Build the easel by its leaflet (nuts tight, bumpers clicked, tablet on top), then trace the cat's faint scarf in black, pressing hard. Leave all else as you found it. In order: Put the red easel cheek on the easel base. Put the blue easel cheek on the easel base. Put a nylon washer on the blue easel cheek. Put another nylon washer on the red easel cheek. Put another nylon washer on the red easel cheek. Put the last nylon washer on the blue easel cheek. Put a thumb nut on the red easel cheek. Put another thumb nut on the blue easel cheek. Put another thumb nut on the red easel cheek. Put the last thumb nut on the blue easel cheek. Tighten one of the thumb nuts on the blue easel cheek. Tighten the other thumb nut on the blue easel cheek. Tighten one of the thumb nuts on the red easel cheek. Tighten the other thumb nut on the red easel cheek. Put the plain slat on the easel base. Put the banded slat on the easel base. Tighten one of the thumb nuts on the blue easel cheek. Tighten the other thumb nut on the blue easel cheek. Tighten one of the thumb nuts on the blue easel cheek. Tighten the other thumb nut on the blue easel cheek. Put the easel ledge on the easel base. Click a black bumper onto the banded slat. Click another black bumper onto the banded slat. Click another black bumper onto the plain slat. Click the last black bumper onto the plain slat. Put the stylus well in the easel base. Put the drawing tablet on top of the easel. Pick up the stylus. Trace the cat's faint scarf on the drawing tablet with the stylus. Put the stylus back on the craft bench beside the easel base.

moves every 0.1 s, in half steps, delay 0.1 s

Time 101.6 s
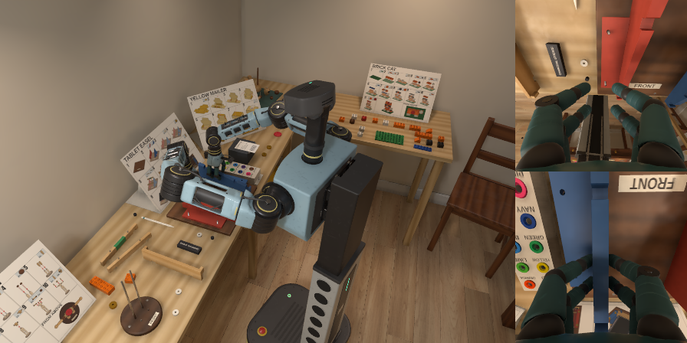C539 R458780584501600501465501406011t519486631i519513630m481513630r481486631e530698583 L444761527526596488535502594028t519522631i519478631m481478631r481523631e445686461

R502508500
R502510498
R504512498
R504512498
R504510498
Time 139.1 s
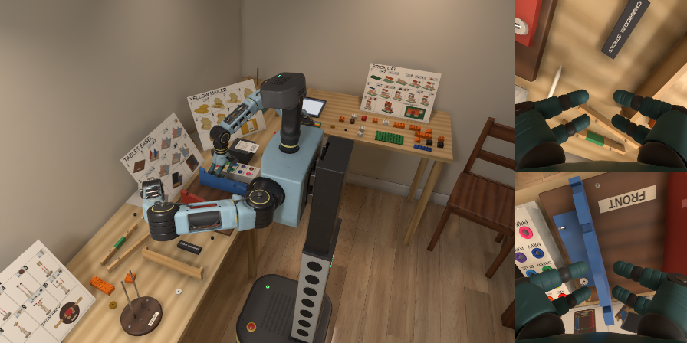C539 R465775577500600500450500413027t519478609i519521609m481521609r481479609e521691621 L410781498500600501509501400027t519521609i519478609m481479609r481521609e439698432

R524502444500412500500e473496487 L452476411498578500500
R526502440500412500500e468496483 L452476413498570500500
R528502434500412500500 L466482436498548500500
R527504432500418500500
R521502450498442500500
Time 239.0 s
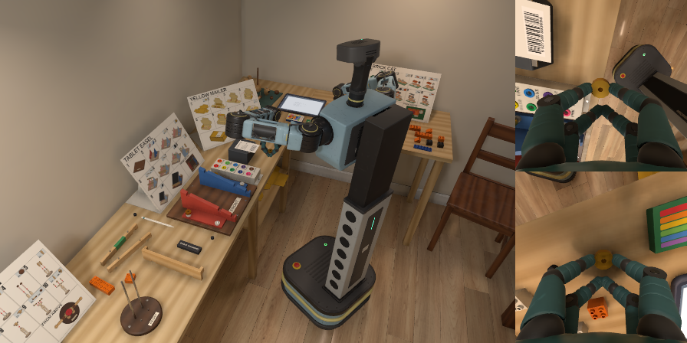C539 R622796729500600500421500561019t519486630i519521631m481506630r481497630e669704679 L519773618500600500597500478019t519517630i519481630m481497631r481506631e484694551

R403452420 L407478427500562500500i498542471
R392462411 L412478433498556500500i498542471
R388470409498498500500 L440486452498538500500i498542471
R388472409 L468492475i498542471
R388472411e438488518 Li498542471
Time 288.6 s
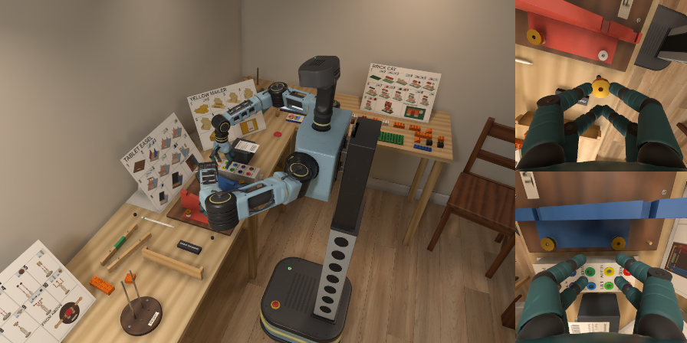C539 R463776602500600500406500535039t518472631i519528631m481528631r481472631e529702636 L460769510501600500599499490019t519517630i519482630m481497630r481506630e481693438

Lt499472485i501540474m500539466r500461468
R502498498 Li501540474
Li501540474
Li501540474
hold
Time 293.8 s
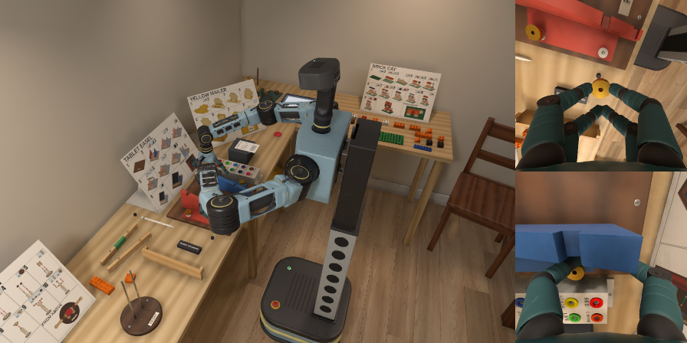C539 R445792604500600500407500536041t520470631i519528631m481592615r481408615e518715616 L460769508501600500599499490019t518517630i519482630m481497630r481506630e481694438

R524500543 Li498540474
R535500528e518490542 Li498540474
R543500512 Li498540474
R543500494500498500500 Li498540474
R538500480 Li498540474
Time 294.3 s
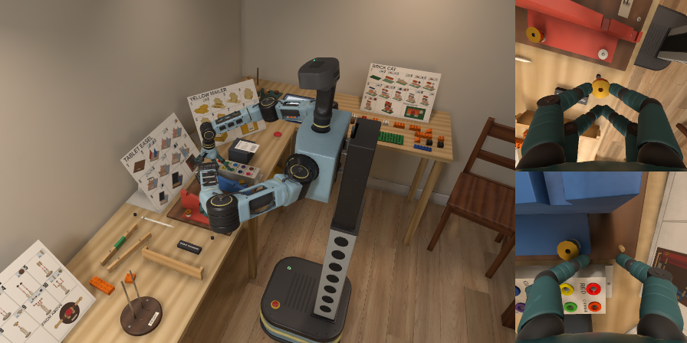C539 R449792611500600500407499536034t518478630i519528631m481592615r481408615e522713625 L460769509501600500599499489019t518517630i519482630m481497630r481506630e481694438

R527500466 Li498540474
R514500459 Li498540474
R498500458 Li498540474
R484500462 Li498540474
R472500475 Lt501472484i498540474
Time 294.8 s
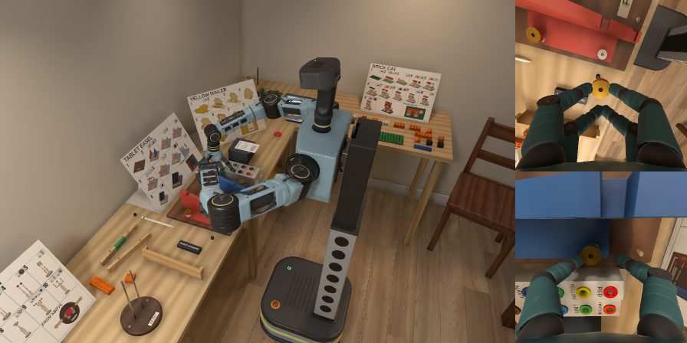C539 R453792605500600500406500535043t518469631i519528631m481592615r481408615e522713625 L461769509500600500599500490019t518517630i519482630m481497630r481506630e481694438

R465498489 Li498540474
R465498505 Li498540474
R468498519 Lt500473485i498541473
R479498532 Li498541473
R492500541 Li498541473
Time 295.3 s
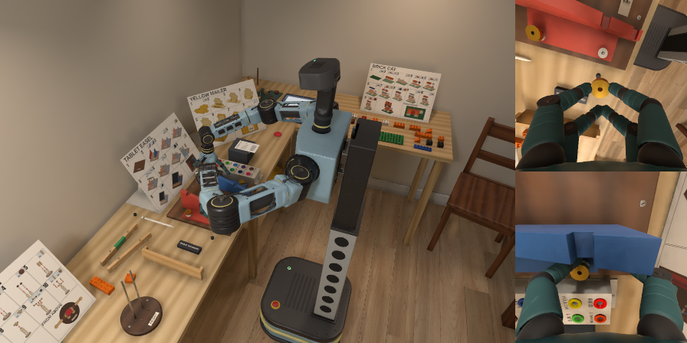C539 R446792602500600500406500535044t519468631i519528631m481592615r481408615e518714617 L460769508501600500599499490019t519516629i519481630m481497630r481506630e481694438

R510500543 Li498541473
R524500541 Li498541473
R537500528 Li498541473
R543502512 Lt499473486i498541473
R543502494e522490538 Li498541473
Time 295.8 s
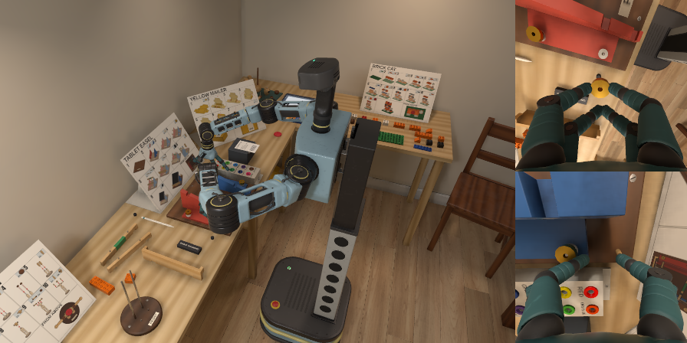C539 R447792610500600500407500536035t519477630i519528631m481592615r481408615e520714621 L460769509501600500599499489019t519516629i519481630m481497630r481506630e481694438

R538502480 Li498541473
R527500466 Li498541473
R514500459 Li498541473
R498498458 Lt501473486i498541473
R484498462 Li498541473
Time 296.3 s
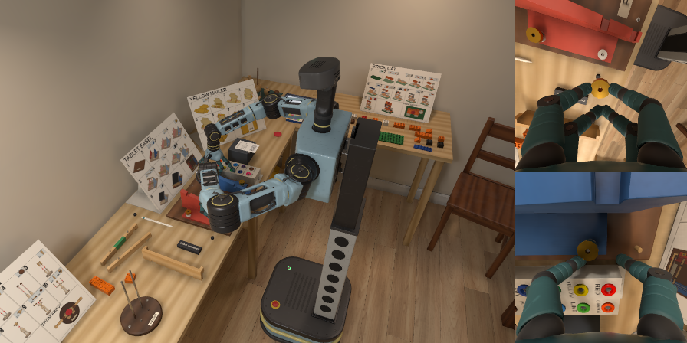C539 R453792607499600500406499535040t517471631i519528631m481592615r481408615e524713627 L461769509500600500599500489019t518516629i519481630m481497630r481506630e481694438

R472498475 Li498541473
R465500489 Li498541473
R465500505 Li498541473
R468498519 Li498541473
R479498532 Li498541473
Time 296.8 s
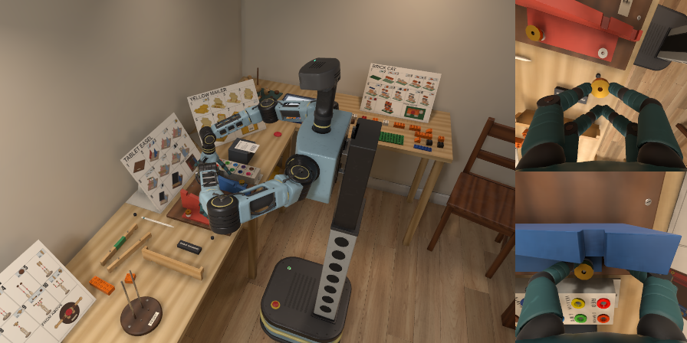C539 R447792602500600500406500535044t519467631i519528631m481592615r481408615e518714617 L460769509501600500599499490019t519516629i519481630m481497630r481506630e481694438

R492498541 Li498541473
R510500543 Li498541473
R524500541 Li498541473
R537500528 Li498541472
R543502512 Li498541472
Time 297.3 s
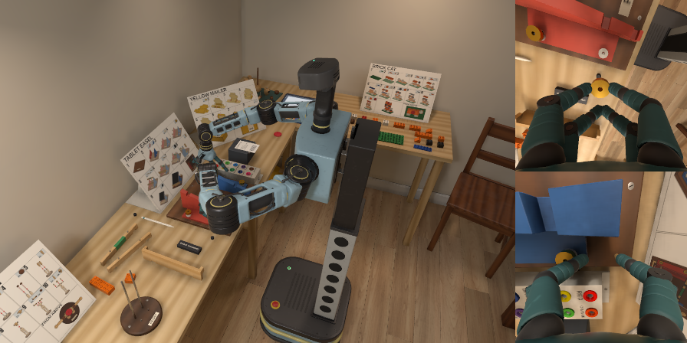C539 R446792609500600500407500536035t519477630i519528631m481592615r481408615e520714621 L460769509501600500599499490019t519516629i519481630m481497630r481506630e481694438

R543502494 Li498541472
R538502480e514492525 Li498541472
R527500466 Lt499474486i498541472
R514500459 Li498541472
R498498458 Li498541472
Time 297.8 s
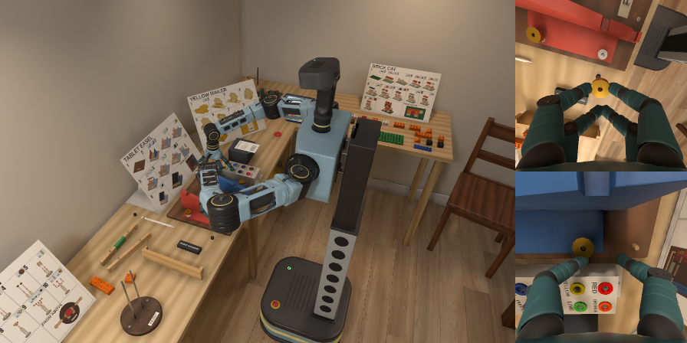C539 R453792608499600500407499535039t517472631i519528631m481592615r481408615e524713627 L460769509501600500599499489019t519516629i519481630m481497630r481506630e481694438

R484498462 Li498541472
R472498475 Li498541472
R465500489 Li498541472
R465500505 Li498541472
R468498519 Li498541472
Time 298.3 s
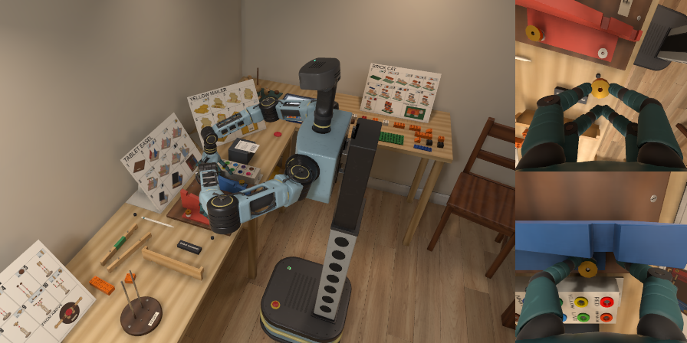C539 R449792602500600500406500535044t518467631i519528631m481592615r481408615e519714619 L460769509501600500599499490019t518516629i519481630m481497630r481506630e481694438

R479498532 Li498541472
R492500541 Li498541472
R510500543 Li498541472
R526500539 Li498541472
R537500528 Li498541472
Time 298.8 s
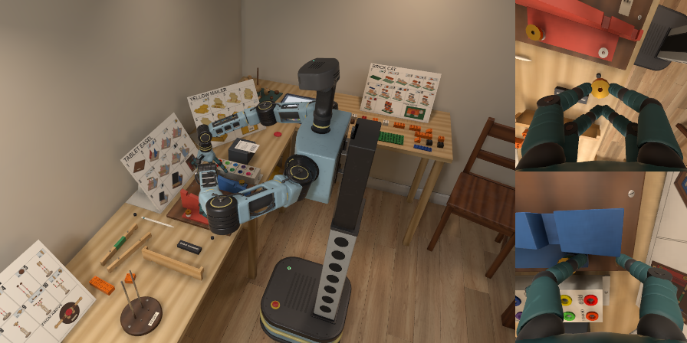C539 R444792607500600500407500536037t519475630i519528631m481592615r481408615e518715616 L460769509501600500599499490019t518516629i519481630m481497630r481506630e481694438

R541500514 Li498541472
R534502503 Li498541472
Li498541472
Li498542472
Li498542472
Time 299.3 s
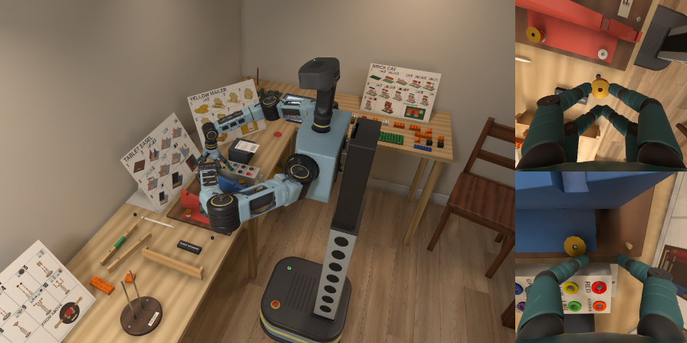C539 R450792611499600500407499536036t518475630i519528631m481592615r481408615e523714625 L460769509501600500599499489019t518516629i519481630m481497630r481506630e481694438

Li498542472
Li497542472
R506500497 Li497542472
R509500493 Li497542472
R513500489 Li497542472
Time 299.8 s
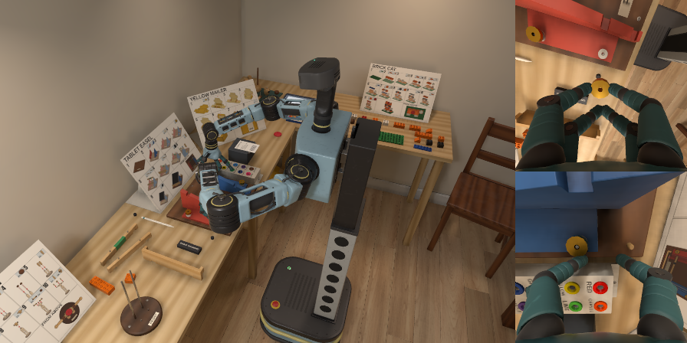C539 R451792611500600500407500536037t518475630i519528631m481592615r481408615e523714625 L460769509501600500599499490019t518516629i519481630m481497630r481506630e481694438

R513500487 Li497542472
R513500485e500494502 Lt501474487i497542472
R512498483 Li497542472
R510498481 Li497542472
R506498480 Li497541472
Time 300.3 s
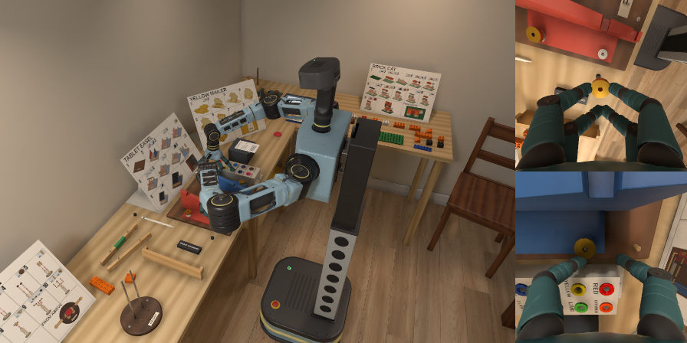C539 R453793609500600500406500535039t518472631i519528631m481592615r481408615e524713627 L460769509501600500599499490019t520516630i519481630m481497630r481506630e481694438

R502498480 Li497541472
R500498482 Li497541472
R500498482 Li497542472
R498498484 Li497542472
R493498485 Li497542472
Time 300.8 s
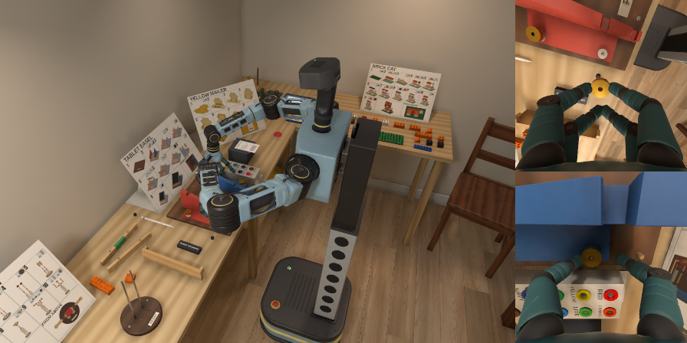C539 R453793605500600500406500535042t518469631i519528631m481592615r481408615e523713626 L460769509501600500599499490019t520516630i519481630m481497630r481506630e481694438

R491498485 Li497542472
R491498487 Li498542472
R489498491 Li498542472
R488498495 Lt499474487i498542471
R488498497 Li498542471
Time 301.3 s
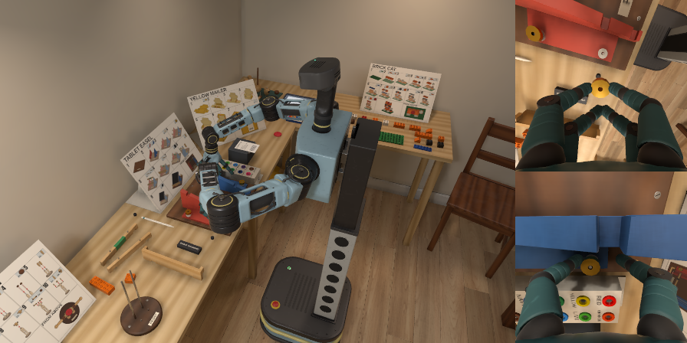C539 R451792602500600500406500535043t518468631i519528631m481592615r481408615e521713623 L460769509501600500599499490019t519517630i519481630m481497630r481506630e481694438

R488500499 Li498542471
R486500503 Li498541472
R485500505 Li498541472
R485498507 Li498542471
R487498509 Li498542471
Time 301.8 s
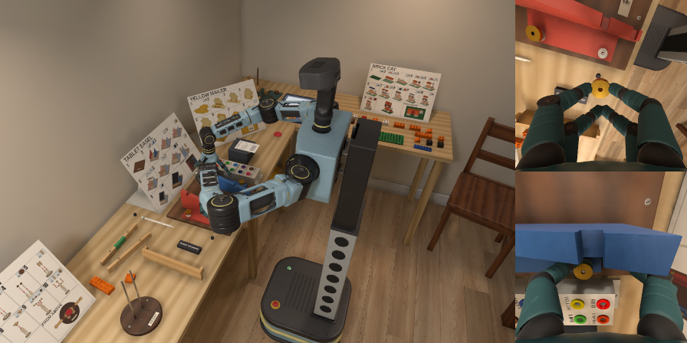C539 R448793602500600500406500535044t519467631i519528631m481592615r481408615e519714619 L460769509501600500599499490019t519517630i519481630m481497630r481506630e481694438

R489498513 Li498542471
R492500515 Li498542471
R494500518 Li498542471
R496500520 Li498542471
R498498524 Li498542471
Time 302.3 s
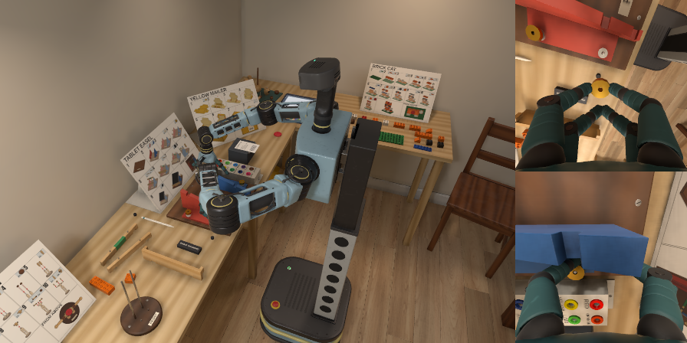C539 R445793603500600500407500536044t519467631i519528631m481592615r481408615e518715616 L460769508501600500599499490019t519517630i519481630m481497630r481506630e481694438

R502498524 Li498542471
R503500526 Li497542471
R505500529 Li497542471
R509500531 Li497542471
R513500533 Li497542471
